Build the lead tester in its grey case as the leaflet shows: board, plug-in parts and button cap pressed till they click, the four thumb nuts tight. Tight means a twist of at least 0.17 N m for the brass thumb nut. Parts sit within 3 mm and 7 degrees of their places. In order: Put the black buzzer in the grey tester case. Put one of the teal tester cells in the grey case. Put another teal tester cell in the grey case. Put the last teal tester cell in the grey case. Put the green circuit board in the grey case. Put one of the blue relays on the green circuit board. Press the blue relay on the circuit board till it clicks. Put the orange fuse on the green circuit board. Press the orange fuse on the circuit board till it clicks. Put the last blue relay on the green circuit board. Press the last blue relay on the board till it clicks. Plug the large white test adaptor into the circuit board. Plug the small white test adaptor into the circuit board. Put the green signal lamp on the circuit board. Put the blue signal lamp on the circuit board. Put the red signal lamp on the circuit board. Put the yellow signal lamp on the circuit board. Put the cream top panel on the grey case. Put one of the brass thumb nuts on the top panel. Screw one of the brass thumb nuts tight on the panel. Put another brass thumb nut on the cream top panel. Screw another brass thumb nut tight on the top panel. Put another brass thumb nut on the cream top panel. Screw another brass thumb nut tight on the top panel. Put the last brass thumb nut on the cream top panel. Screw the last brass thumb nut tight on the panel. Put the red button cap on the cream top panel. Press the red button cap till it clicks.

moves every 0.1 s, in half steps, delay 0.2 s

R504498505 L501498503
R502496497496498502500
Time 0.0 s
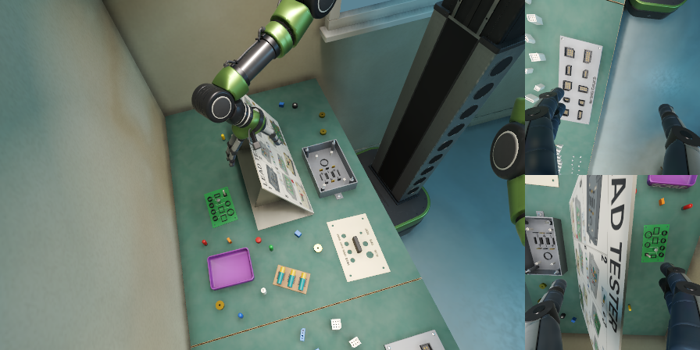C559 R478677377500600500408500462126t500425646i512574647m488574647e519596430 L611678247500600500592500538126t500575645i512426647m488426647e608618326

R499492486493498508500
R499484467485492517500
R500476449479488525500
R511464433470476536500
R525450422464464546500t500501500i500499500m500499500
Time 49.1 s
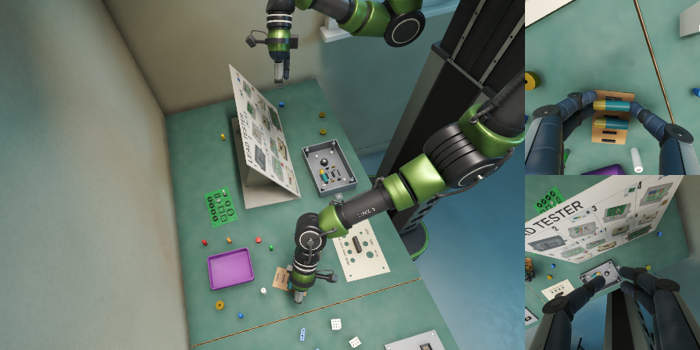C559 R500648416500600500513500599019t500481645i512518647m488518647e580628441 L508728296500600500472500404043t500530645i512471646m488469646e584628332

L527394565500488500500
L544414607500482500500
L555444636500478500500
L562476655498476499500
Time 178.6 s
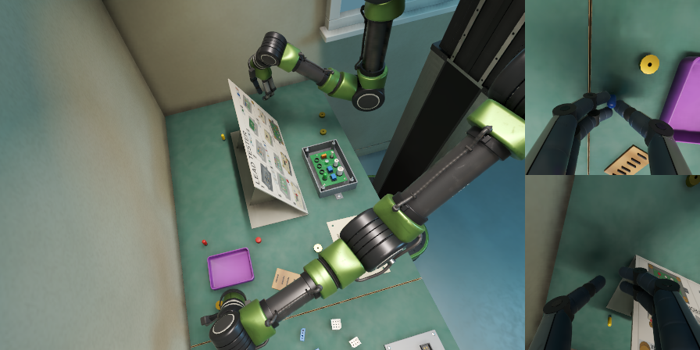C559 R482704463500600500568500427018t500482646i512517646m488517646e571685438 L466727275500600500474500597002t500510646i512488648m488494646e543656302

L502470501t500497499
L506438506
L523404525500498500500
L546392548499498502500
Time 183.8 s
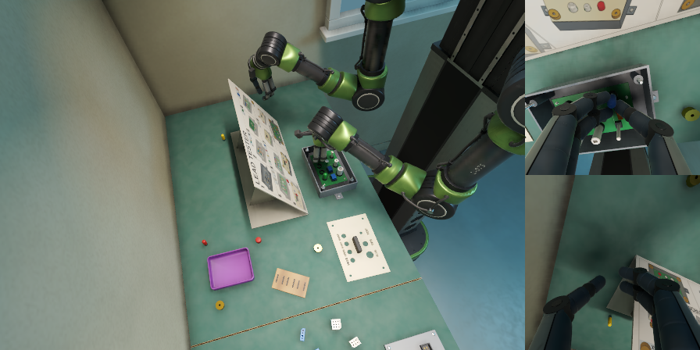C559 R482704463500600500568500427018t500482646i512517646m488517646e570686438 L529721400499600493509507599002t500510646i512488647m488494646e598686340

Lt500498500i500503499
Lt500501500i500501500
Lt500501500i500498500m500498500
Lt500503500i500497500m500497500
Lt500504499i500496499m500495500
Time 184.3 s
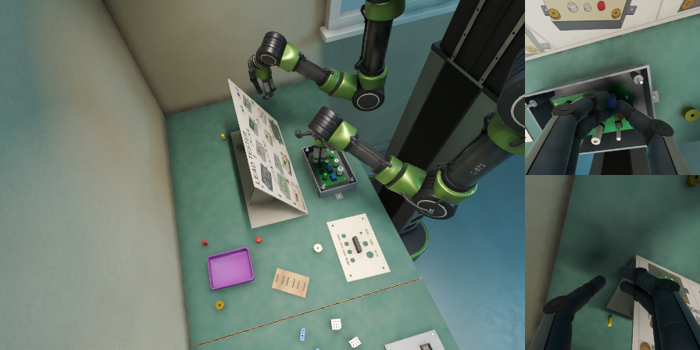C559 R482704463500600500568500427018t500482646i512517646m488517646e570686438 L529721400499600493509507599004t500511646i512487648m488494646e598686340

Lt500506500i500494500m500492501
Lt500505500i500497500m500492501
Li500499500
hold
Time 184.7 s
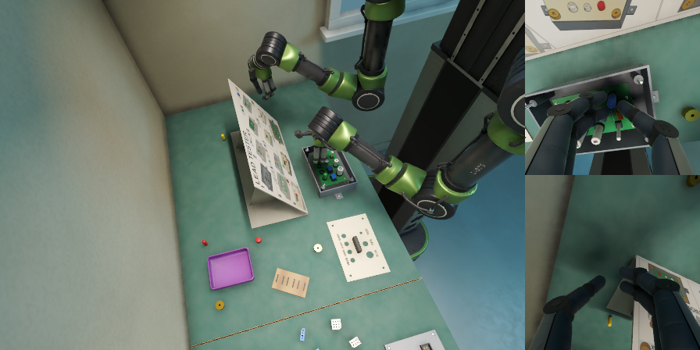C559 R482704463500600500568500427018t500482646i512517646m488517646e570686438 L529721400499600493509507599015t500517646i512482647m488487646e598686340

Lm500498500
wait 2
L501474498
L501448491
L493434452
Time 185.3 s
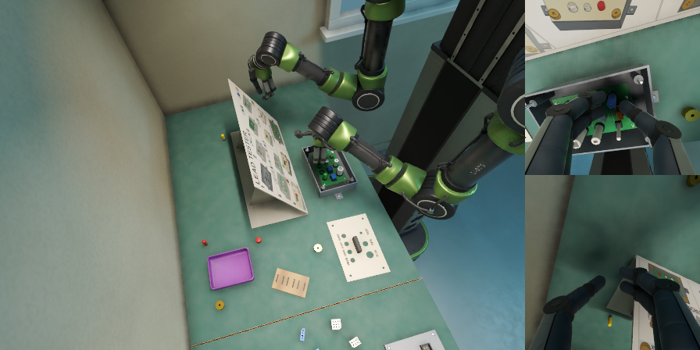C559 R482704463500600500568500427018t500482646i512517646m488517646e570686438 L529721400499600493509507599018t500518646i512482647m488483646e598686340

L488442405
L481458366
R504498498 L480472349499500502500
L479482342501498505500
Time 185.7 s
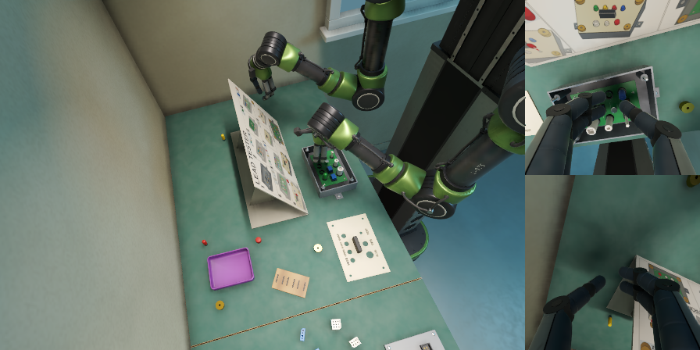C559 R482704463500600500569500427018t500482646i512517646m488517646e570686438 L527711391498600493509507599018t500518646i512483647m488483646e598686339

L480490340505492512500
L476492340505486519500
L473492340505482524500
L461490345502478524500
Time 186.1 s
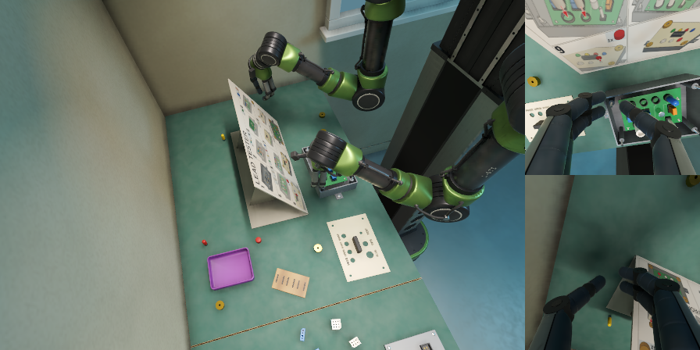C559 R482704463500600500569500427018t500482646i512517646m488517646e571686438 L523708364494600496506504600018t500518646i512483647m488483646e604686337

L448490351501474519500
L426490362499468509500
L405488373501464498500
L382486394501462487500
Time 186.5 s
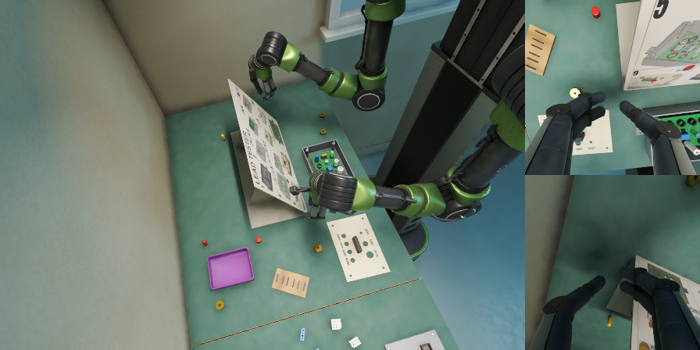C559 R482704463500600500568500427018t500482646i512517646m488517646e571686438 L515706338482598498492501600018t500518646i512483647m488483646e602686337

L364486416501462478500
L352488441502456476500
L345490460504450481500
L342494481503442490500
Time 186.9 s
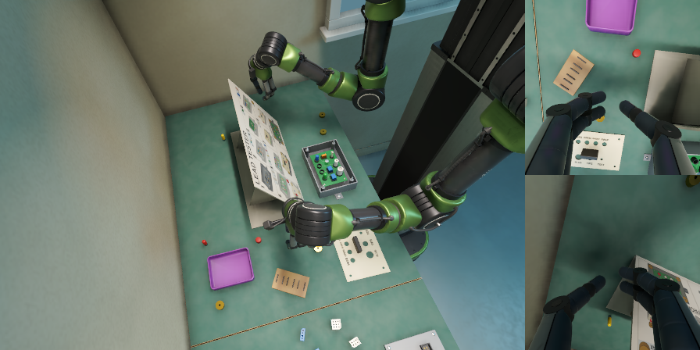C559 R482704463500600500568500427018t500482646i512517646m488517646e571686438 L495704320492600496471501596018t500518646i512483647m488483646e577682329

L340500499504438498500
L344508520503436502500
L346516537503436502500
L351526552502440504500
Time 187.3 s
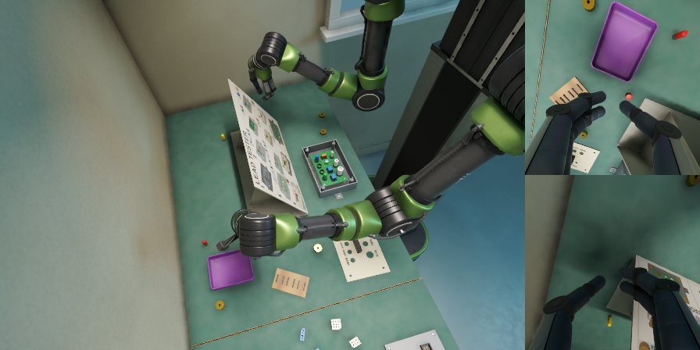C559 R482704463500600500569500427018t500482646i512517646m488517646e571685438 L468704317501600498441502580018t500518646i512483647m488483646e556673325

L359534559501444503500
L383546554501454503500
L412552543501466503500
L450552526500480504500
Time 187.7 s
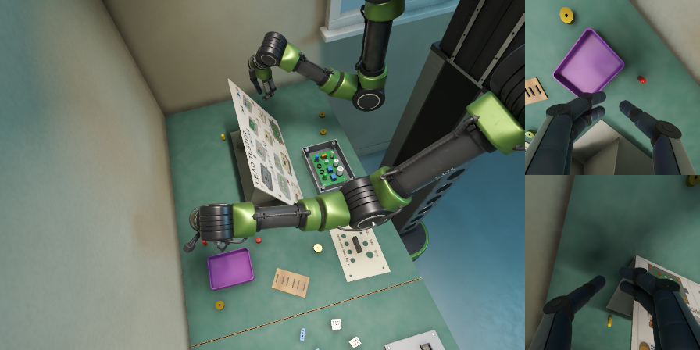C559 R482704463500600500568500427018t500482646i512517646m488517646e571685438 L443709325502600500417502555018t500518646i512483647m488483646e540662329

L477542512500490504500
L495526504
hold
hold
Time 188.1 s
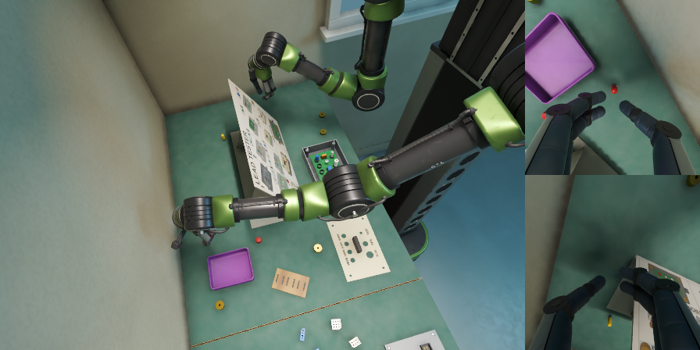C559 R482704463500600500569500427018t500482646i512517646m488517646e571685438 L434717329501600500411501545018t500518646i512483647m488483646e535658330

hold
hold
hold
hold
L501516498
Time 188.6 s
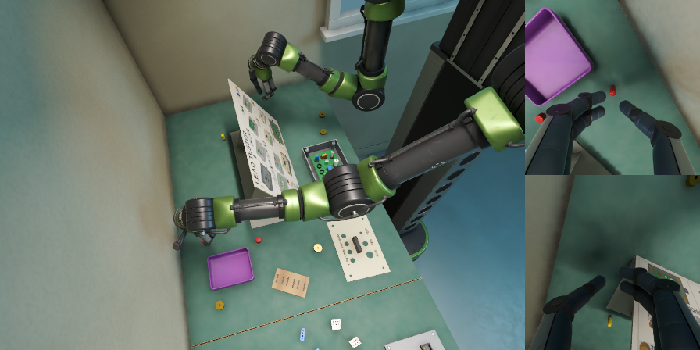C559 R482704463500600500568500427018t500482646i512517646m488517646e571685438 L434718329500600500410500544018t500518646i512483647m488483646e536658330

L500532500
L500546500
L500544500
L503530499
hold
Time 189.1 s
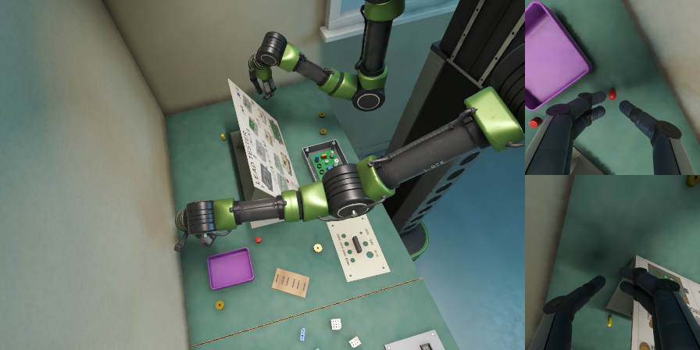C559 R482704463500600500568500427018t500482646i512517646m488517646e571685438 L433724329500600500410500545018t500518646i512483647m488483646e534657330

hold
Lt500495500i500505500m500504500
Lt500494500i500506500m500505500
Lt500494500i500506500
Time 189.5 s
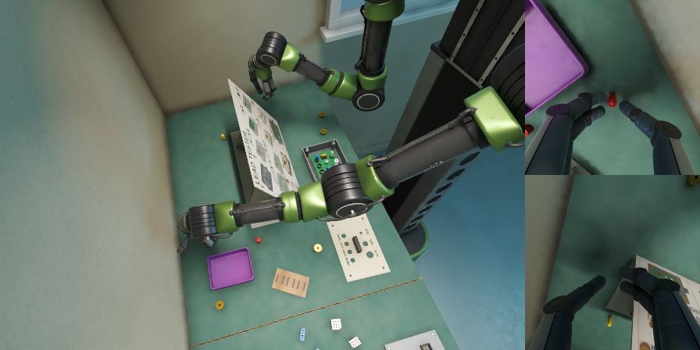C559 R482704463500600500569500427018t500482646i512517646m488517646e571685438 L434727329500600500410500544018t500518646i512483647m488483646e534657330

Lt500494500i500506500m500505500
Lt500494499i500506499m500505500
Lt500500499i500501499m500505500
Lm500505500
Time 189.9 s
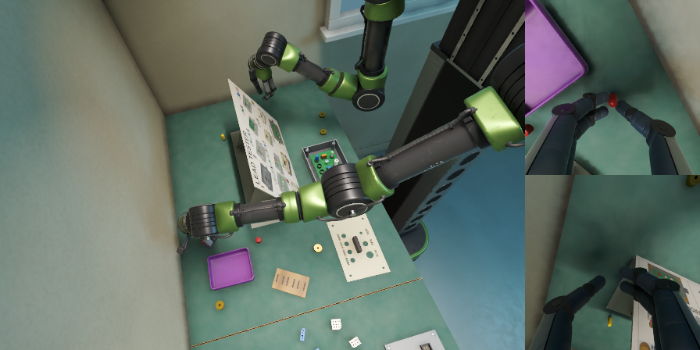C559 R482704463500600500568500427018t500482646i512517646m488517646e571685438 L433727329500600500410500544006t500512646i512488648m488489647e534657330

Lt500498500i500503499m500502500
Lt500494499i500506499m500501499
Lt500493498i500506498m500501499
Li500507498
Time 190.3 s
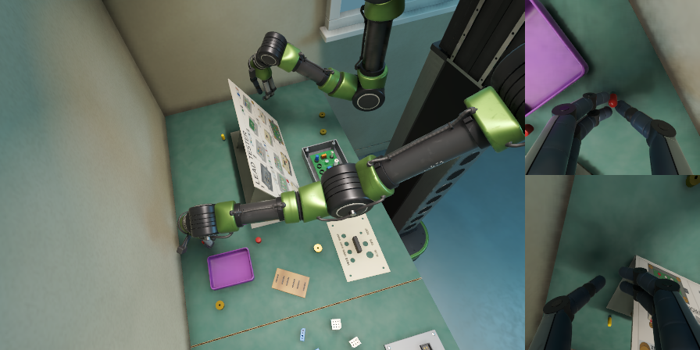C559 R482704463500600500568500427018t500482646i512517646m488517646e571685438 L434727329500600500410500544004t500512646i512488647m488493647e534657330

hold
hold
L503472499
L505442499500504500500
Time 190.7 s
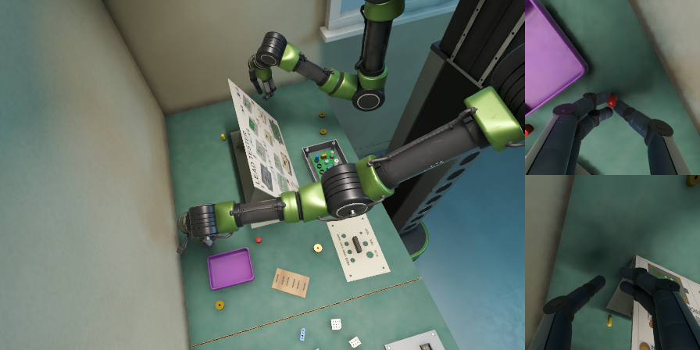C559 R482704463500600500568500427018t500482646i512517646m488517646e571685438 L433727329500600500410500544001t500509645i512488648m488494646e534657330

L530410492500528500500
L561398483500556500500
L602412472498582499500
L632436464497596501500
